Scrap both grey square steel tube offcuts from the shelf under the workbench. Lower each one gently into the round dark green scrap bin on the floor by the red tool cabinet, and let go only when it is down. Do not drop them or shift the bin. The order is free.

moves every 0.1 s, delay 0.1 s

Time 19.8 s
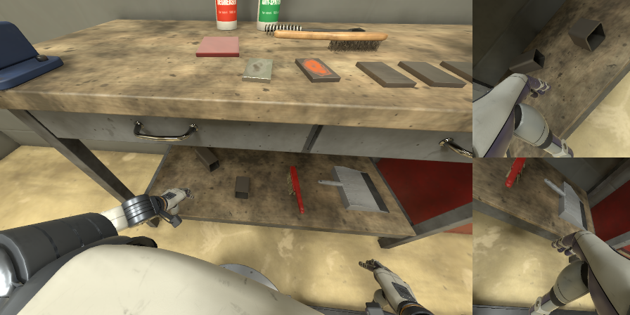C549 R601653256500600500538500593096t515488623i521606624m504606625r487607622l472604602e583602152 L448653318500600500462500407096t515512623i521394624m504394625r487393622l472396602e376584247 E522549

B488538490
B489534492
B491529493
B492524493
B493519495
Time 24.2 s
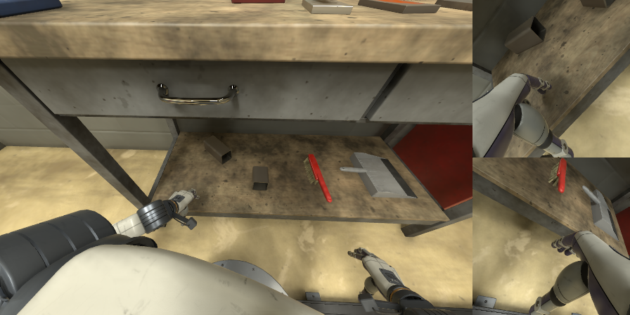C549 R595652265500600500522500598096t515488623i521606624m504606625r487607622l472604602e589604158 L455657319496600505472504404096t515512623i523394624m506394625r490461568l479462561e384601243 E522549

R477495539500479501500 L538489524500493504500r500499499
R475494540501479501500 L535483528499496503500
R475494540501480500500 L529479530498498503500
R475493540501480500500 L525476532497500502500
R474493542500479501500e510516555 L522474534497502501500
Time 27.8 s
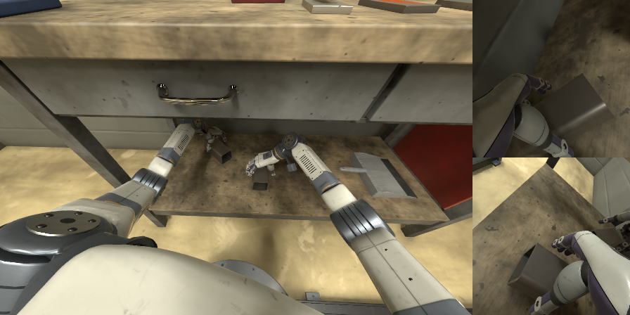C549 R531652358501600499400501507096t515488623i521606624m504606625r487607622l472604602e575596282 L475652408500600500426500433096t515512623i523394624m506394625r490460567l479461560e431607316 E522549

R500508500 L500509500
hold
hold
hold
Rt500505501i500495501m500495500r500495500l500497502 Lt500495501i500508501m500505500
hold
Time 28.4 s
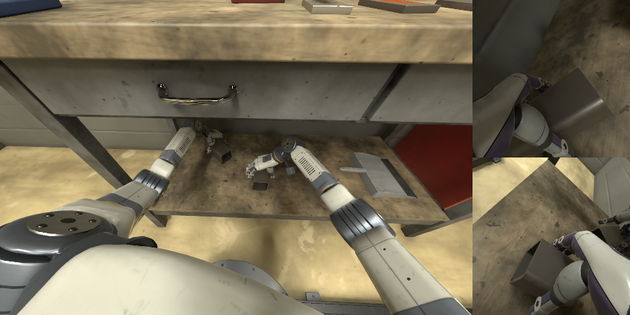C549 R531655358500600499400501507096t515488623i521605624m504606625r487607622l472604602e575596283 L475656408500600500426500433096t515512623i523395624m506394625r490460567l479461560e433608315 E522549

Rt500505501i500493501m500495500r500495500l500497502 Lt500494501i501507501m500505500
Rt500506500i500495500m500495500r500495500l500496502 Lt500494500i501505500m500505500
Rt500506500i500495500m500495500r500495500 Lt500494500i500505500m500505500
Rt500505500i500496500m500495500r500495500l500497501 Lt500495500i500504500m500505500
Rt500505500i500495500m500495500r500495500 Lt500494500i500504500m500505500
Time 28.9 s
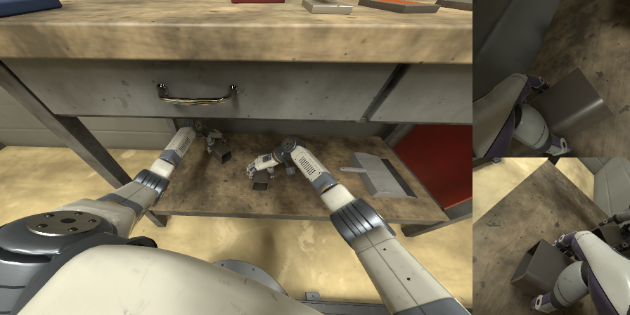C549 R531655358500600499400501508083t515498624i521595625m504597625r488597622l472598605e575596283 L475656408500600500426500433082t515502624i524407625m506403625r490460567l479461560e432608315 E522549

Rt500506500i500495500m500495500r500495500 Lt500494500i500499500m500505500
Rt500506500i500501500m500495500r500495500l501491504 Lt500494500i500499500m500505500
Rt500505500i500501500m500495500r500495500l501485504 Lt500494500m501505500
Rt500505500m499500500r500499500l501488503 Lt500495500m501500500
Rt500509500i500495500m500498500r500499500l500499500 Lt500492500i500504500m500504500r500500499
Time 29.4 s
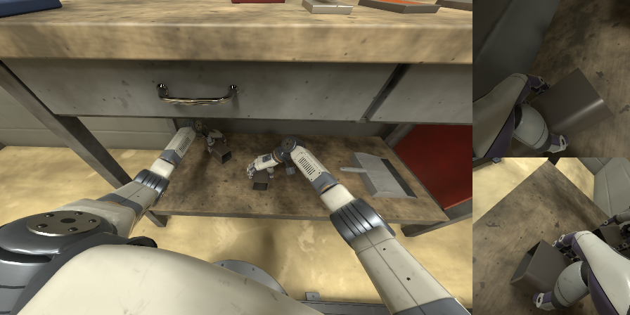C549 R531655358500600500400500507074t516504624i521594625m504591625r488590622l472588609e575596283 L475656408500600500426500433073t515495624i524406625m506408625r490460567l479461560e433608315 E522549

Rt500522499i500489501m500496500r500497500 Lt501480499i499510501m500510499r500500497l500500498
Rt501533496i500483500m501492499r500496500 Lt502468496i499516500m499517498l501500497
Rt501533496m500491499r500495500l501498501 Lt502467495m500517498r500500497
Rt501534495i499482499m500490499l501494502 Lt502466495i499517500m500518498r500500497l501499497
Lr500500497
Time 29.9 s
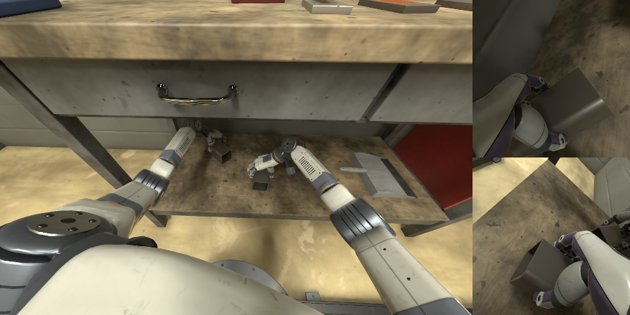C549 R531655358501600499400501507070t516506624i521591626m504591625r488590622l472590609e575596283 L475656408500600500426500433069t515493624i524409625m506409625r490460563l479461557e432608315 E522549

Rl500496501 Lr500500497l500500498
Ri500484500l500498501 Lr500500497l500500498
hold
R500494501 L497500497i499516500r500499497l500499498
R500486500 L493500494
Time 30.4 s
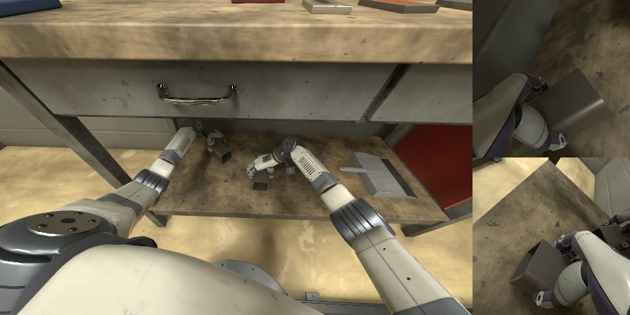C549 R531655358501600500400501507069t516506625i521590626m504590625r487590622l472590609e575596283 L475655408500600500426500433069t515493625i524409626m506409625r490460559l479460553e433608315 E522549

R503478498501502501500l501498500 L488500489
R506473495503505502500 L483500485i499518500m499519497r500499499l500499499
R511478489503510503500 L481500483
R514488483504513503500 L479500482
R517496477505516503500t498534494r501496500l500501500 L479500481r499499499
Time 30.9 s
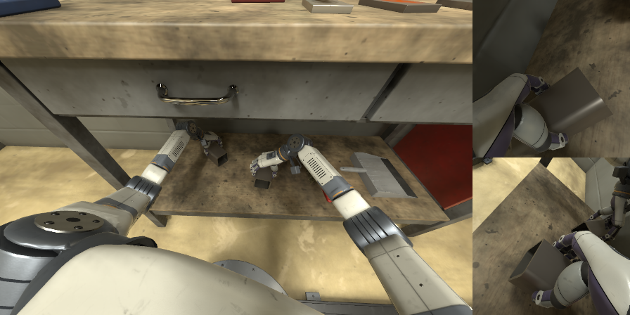C549 R534647355498600502401498516069t518506625i521590626m504590625r487589622l472588610e583598278 L469655402500600500426500433069t515492625i524408625m506408625r490459557l478458551e427610311 E522549

R517500474505518503500 L478500480
R516500471504520503500 L479500481
R514501470504520503500 L480500482
R512501469503520502500 L484499487497500503500
R510500468503519501500t497534494i500482499l501499500 L490497491493500507500
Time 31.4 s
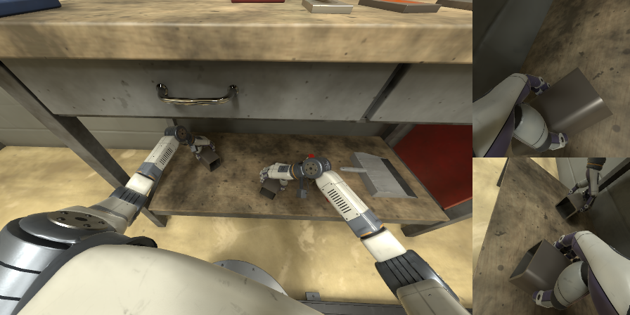C549 R542649342496599511412492546069t518506625i521591626m504590625r488589622l472590609e599609257 L460655393500600500426500433069t515492625i524408625m506408625r490458556l478458551e417612302 E522549

R508500468502520501500 L497496498490500511500
R508501467501520500500 L504496503488500513500
R507500468500520500500i500483500l500497501 L507496507486500515500
R506500468499520500500 L508497507485500516500
R505500469498520500500 L509498508485500516500
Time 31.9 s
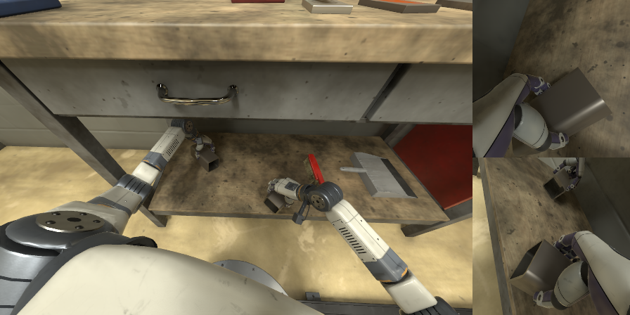C549 R546650326500599513432490573069t516506624i521590625m504590625r488590622l472589609e605615236 L459654394482597483428475435069t516492625i524408625m506408625r490458556l478458551e420608310 E522549

R505500469497520500500 L509499508485500516500
R505499471497520500500l500499500 L508499507486500516500
R506499472497520500500 L507499505488500514500
R507498474497519500500 L505498503491500511500
R507497475496519500500m501491499l500497501 L503495501493500508500
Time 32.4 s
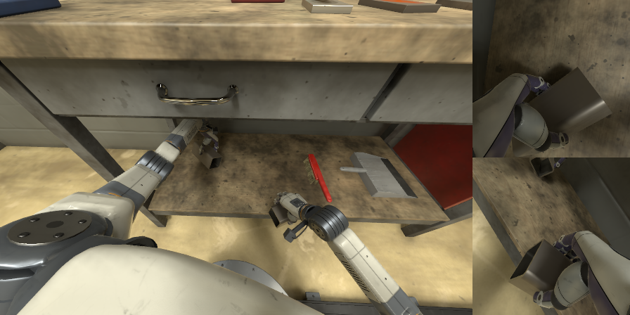C549 R549651311503600508461494592069t516506624i521590626m504590625r488590622l472589609e602620219 L463653397461585464437447443069t515492625i524408625m506408625r490458556l478458551e436597325 E522549

R507497475496520500500 L502490498496500505500
R507496476496520501500 L501485495
R508496477496519501500 L502479491
R509495479496519501500 L503475485t501470494i499520500m500521497r500499500
R509495480496519501500 L506479475500499500500
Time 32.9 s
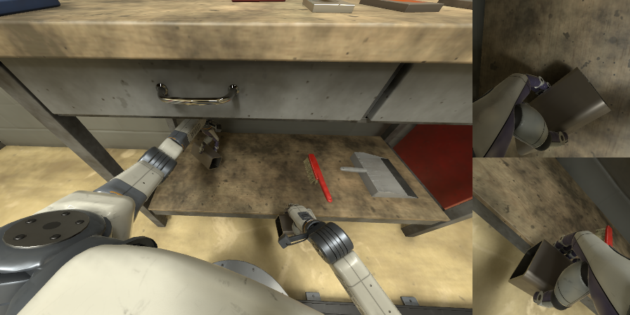C549 R553651299503600500494500600069t516506624i521590626m504590625r488590622l472589609e596624207 L463649393456580460441440446070t516490625i524406625m506406625r490458556l478458551e439595327 E522549

R510494481496520501500 L507480468
R511494482496519502500 L508486462499498500500
R512493483496519502500 L508489461
R512493485496518502500 L507493461500498500500
R511494487496517501500 L507493465500498500500
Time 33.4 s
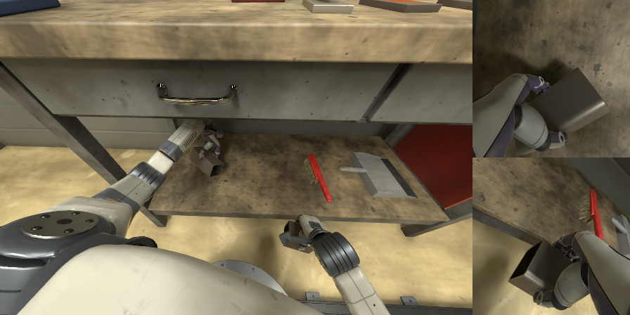C549 R558650290498600493527507596069t516506624i521590626m504590625r488590622l472589609e590626200 L466644376457580459442440445069t515490625i524406625m506406625r490457556l478458551e429603318 E522549

R510494489497514501500 L506493470
R509494491498512501500t500534495l499498501 L506493475499499500500
R506495494499508501500 L503494484
hold
Rl500499500
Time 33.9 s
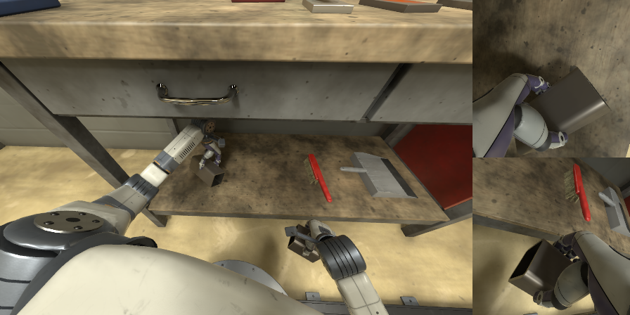C549 R562648286494599490545512588069t516506625i521591626m504590625r488590622l472589609e586627198 L468643364458580458443441444069t515490625i524406625m506406625r490457556l478458551e424609311 E522549

hold
hold
R500496499 L501493500
R500491499e500495502 L501489500e501492502
R500482500e500486502 L501481500e501484502
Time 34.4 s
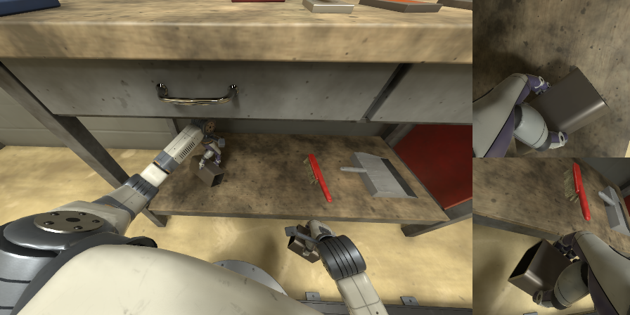C549 R562648286494599490545512588069t517506625i521591626m504590625r488590622l472588609e586627198 L468643364458580458443440444069t515490625i524406625m506406625r490457556l478458551e424609311 E522549

R500474500e500479503 L501472501e501476503
R500469500e500478505 L501466500e502474503
R500470499e500478504 L501468500e501475503
R500472500e500478503 L500471500e501476502
R500474499e500478502 L500472501e501476502
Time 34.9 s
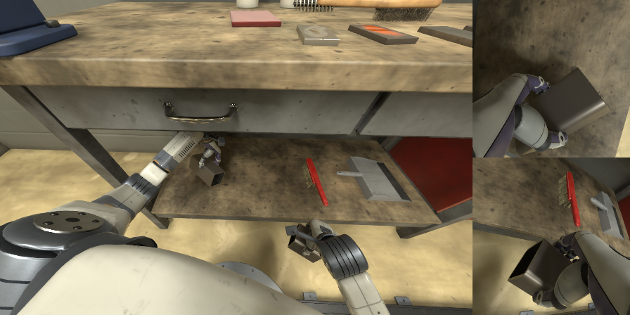C549 R562647286494599490545512588069t517506625i521590626m504590625r488590622l472588609e586628199 L468642364458580458443440444069t515490625i524406625m506406625r490457556l478458551e424609311 E522549

R500475500e500478502 L501473501e502477502
R500479500e500478500 L501477500e502478501
R500487500e500482498 L501484500e501483500
hold
R500497499t498534494l500501500
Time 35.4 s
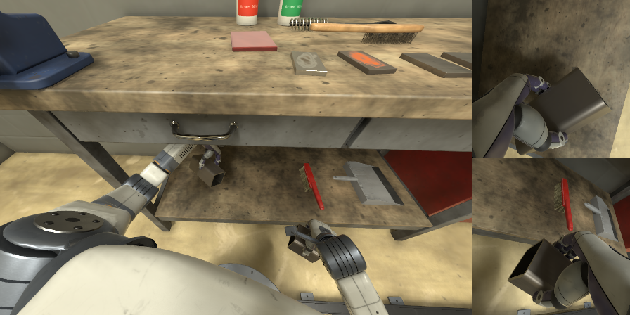C549 R562648286494599490545512588069t517506625i521591626m504590625r488590622l472588609e586628198 L468643364458580458443440444069t515490625i524406625m506406625r490457556l478458551e424609311 E522549

L501495500
hold
hold
L503497495500501500500
L505500489500503500500
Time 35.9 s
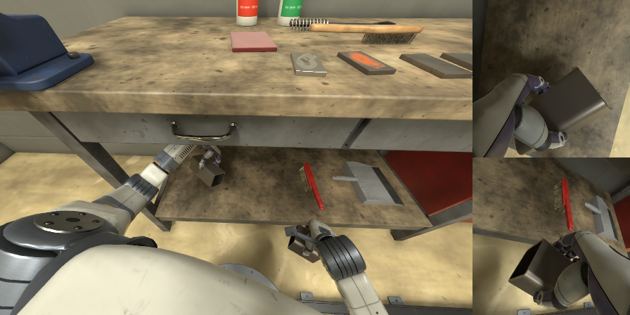C549 R562648286494599490545512588069t516507625i521591626m504591625r488590622l472590609e586627198 L468643364458580458443440444069t515490625i524406625m506406625r490457556l478458551e424609311 E522549

L508504481500505501500
L509505477500505501500
L510507472500506500500
L510508468500506500500
L510509462500506500500
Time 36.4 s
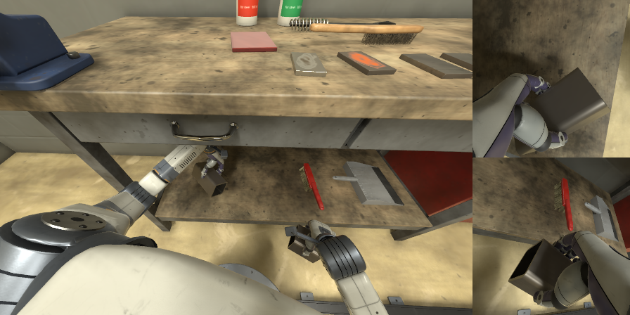C549 R562648286494599490545512588069t516507625i521591626m504591625r488590622l472590609e586627198 L472648353454580462438440449069t515490625i524406625m506406625r490457556l478458551e422612306 E522549

L510509457500506500500
L510508453500506500500
L510508452500505501500
L510507451500504501500
L510507451500504501500
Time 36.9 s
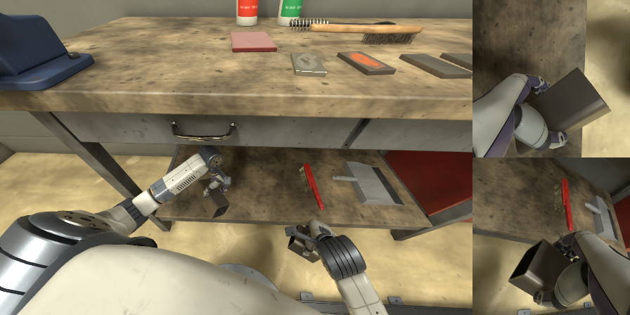C549 R562648286494599490545512588069t516507625i521591626m504591625r488590622l472590609e586627198 L476655332450580467434440454069t515490625i524406625m506406625r490457556l478458551e418618295 E522549

L510506451500504500500
L510506450499503500500
L511505451499503500500
L512505453500503501500
Rt500533495m500490500r500495500 L513504457500503500500
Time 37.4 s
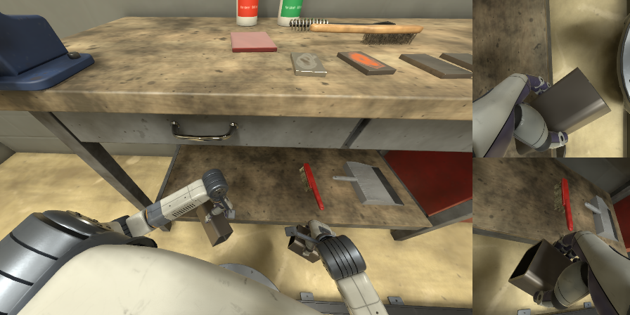C549 R562648286494599490545512588069t516507625i521591626m504591625r488590622l472590609e586627198 L480660308448580470431440459069t515490625i524406625m506406625r490457556l478458551e414622283 E522549

L512504461
L511503467499502500500
L511502471499502500500
L510501477500502500500
L508500482
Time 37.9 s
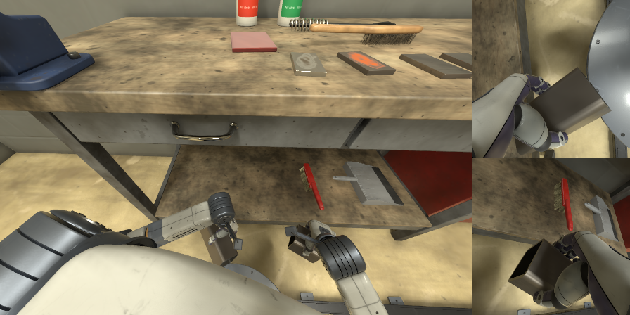C549 R562648286494599490545512588069t516507625i521591626m504591626r488590622l472590609e586627198 L485664291447580472430440461069t515490625i524406625m506406625r490457556l478458551e416625274 E522549

L505498490500501500500
L503496496
hold
hold
B501499500
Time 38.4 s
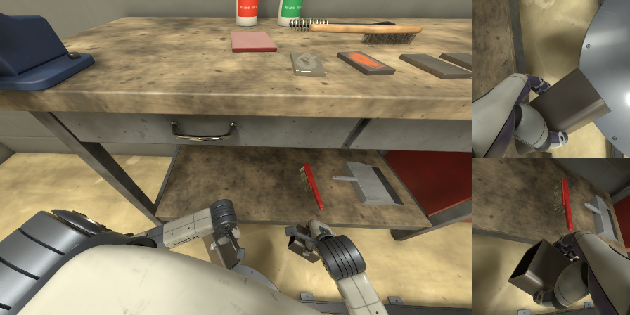C549 R562648286494599490545512588069t516507625i521591626m504591626r488590622l472590609e586627198 L487664287447580472429440462069t515490625i524406625m506406625r490457556l478458551e417626272 E522549

B502496500
B503492500
B504488500
B506484500
B507480501
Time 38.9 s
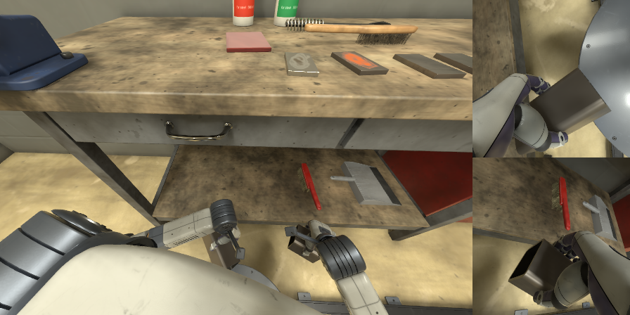C549 R562648286494599490545512588069t516507625i521591626m504591626r488590622l472590609e585627198 L487664287447580472429440462069t515490625i524406625m506406625r490457556l478458551e416626272 E522549

B508476501
B510472501
B512468500
B513465500
B513461501
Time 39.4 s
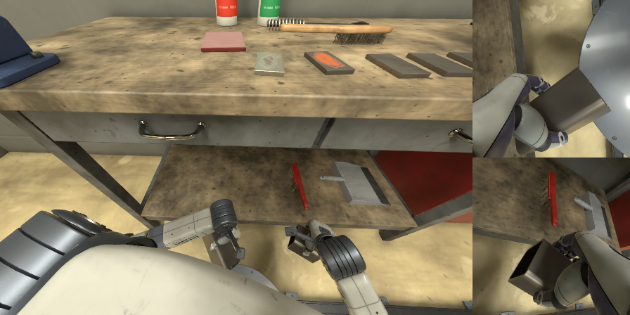C549 R562648286494599490545512588069t516507625i521591626m504591626r488590622l472590609e584627198 L487664287447580472429440462069t515490625i524406625m506406625r490457556l478458551e415626272 E522549

B515457501
B517454501
B517451501
Rt501533495m500490499 B517449501
B519445501
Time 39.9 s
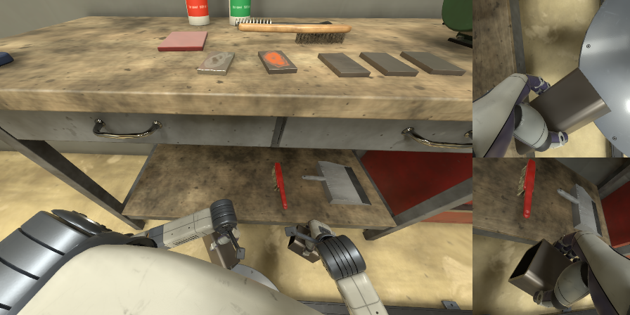C549 R562648286494599490545512588069t516507625i521591626m504591626r488590622l472590609e583627198 L487664287447580472429440462069t515490625i524406625m506406625r490457556l478458551e414626272 E522549

B521443501
B521440502
B521437502
B522436501
B523434501
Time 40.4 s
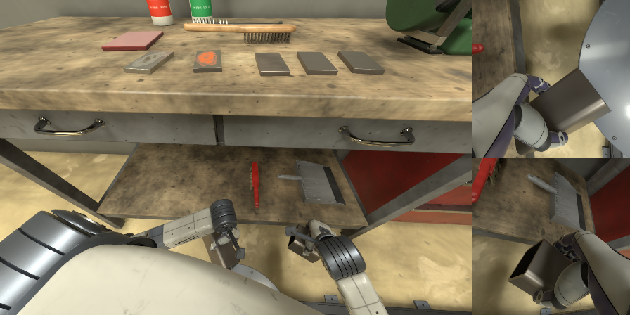C549 R562648286494599490545512588069t517507625i521591626m504591626r488590622l472590609e582627198 L487664287447580472429440462069t515490625i524406625m506406625r490457556l478458551e413626272 E522549

B523433501
B523432502
B524429502
B525429501
B525427501
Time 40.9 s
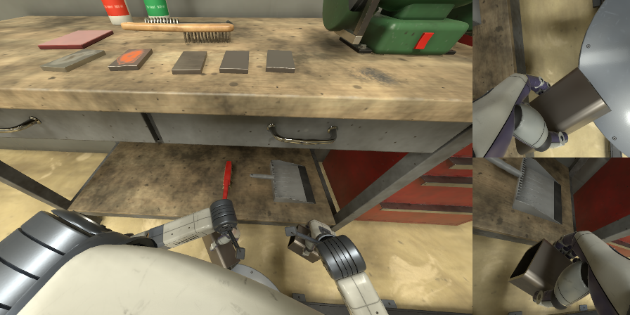C549 R562648286494599490545512588069t517507625i521591626m504591626r488590622l472590609e582627198 L487664287447580472429440462069t515490625i524406625m506406625r490457556l478458551e413626272 E522549

B524427502
B524428502
B524428501
B524428501
B525427502
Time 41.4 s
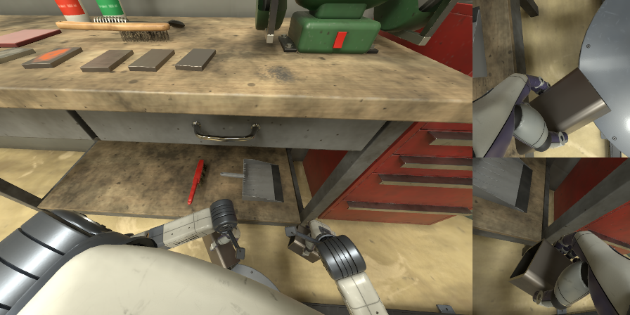C549 R562648286494599490545512588069t517507625i521591626m504591626r488590622l472590609e582627198 L487664287447580472429440462069t515490625i524406625m506406625r490457556l478458551e413626272 E522549

B524428502
B523430501
B523430501
B522432501
B521435502
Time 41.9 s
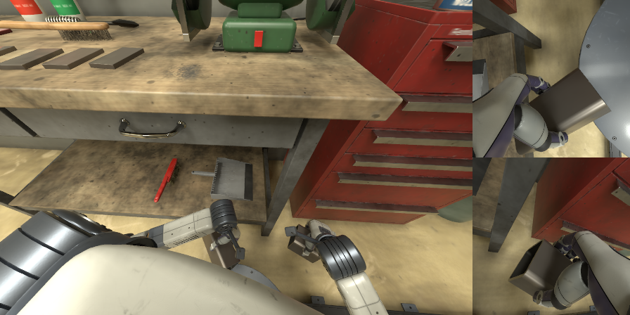C549 R562648286494599490545512588069t517507625i521591626m504591626r488590622l472590609e582627198 L486664287447580472429440462069t515490625i524406625m506406625r490457556l478458551e413626272 E522549

B521436502
B520438501
B520439501
B519442501
Rt499533495 B517445501
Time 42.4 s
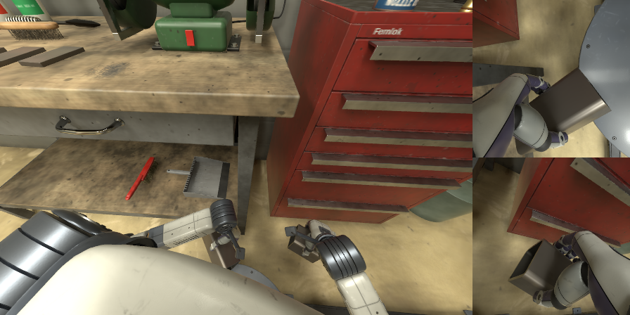C549 R562648286494599490545512588069t517507625i521591626m504591626r488590622l472590609e582627198 L487664287447580472429440462069t515490625i524406625m506406625r490457556l478458551e413626272 E522549

B516449501
B516451501
B515454501
Li500522500m499523497 B513458501
B512461501
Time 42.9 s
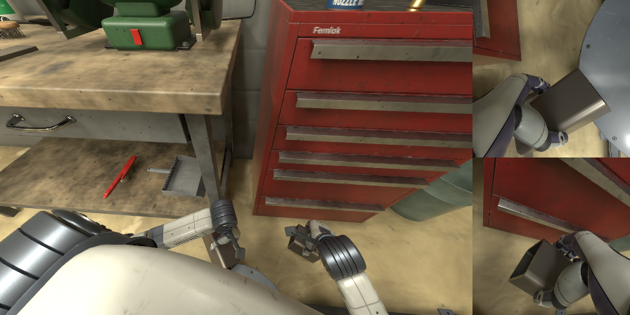C549 R562648286494599490545512588069t516507625i521591626m504591626r488590622l472590609e583627198 L487664287447580472429440462069t515490625i524406625m506406625r490457556l478458551e414626272 E522549

B511465501
B510468501
B509471501
B508476500
B506480500
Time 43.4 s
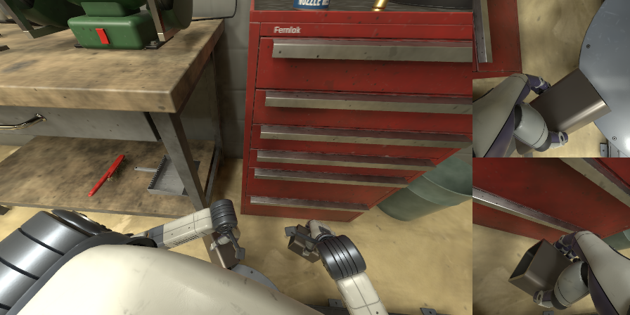C549 R562648286494599490545512588069t516507625i521591626m504591626r488590622l472590609e584627198 L486664287447580472429440462069t515490625i525406625m506406625r490457556l478458551e415626272 E522549

B505484500
B504489500
B502492500
hold
B502495495
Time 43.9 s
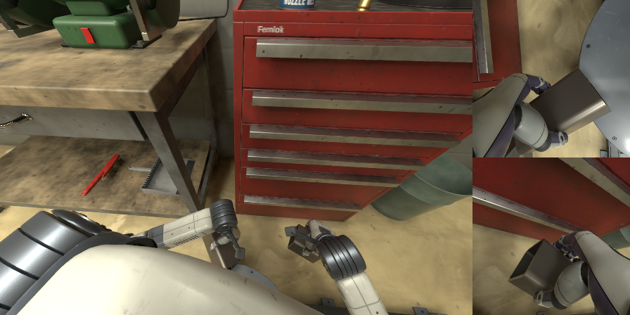C549 R562648286494599490545512588069t516507625i521591626m504591626r488590622l472590609e586627198 L487664287447580472429440462069t515490625i525406625m506406625r490457556l478458551e416626272 E522549

B505487482
B508475467
B511464453
B516457442
B521451433
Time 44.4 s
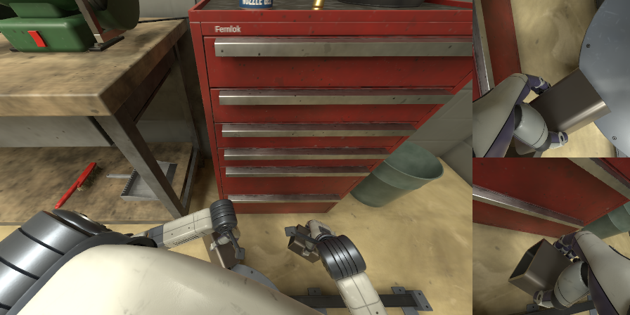C549 R562648286494599490545512588069t516507625i521591626m504591626r488590622l472590609e584627200 L487664287447580472429440462069t515490625i525406625m506406625r490457556l478458551e413626270 E522549

B524447428
B527448427
B530451428
R500497500 B530457433
B529463441
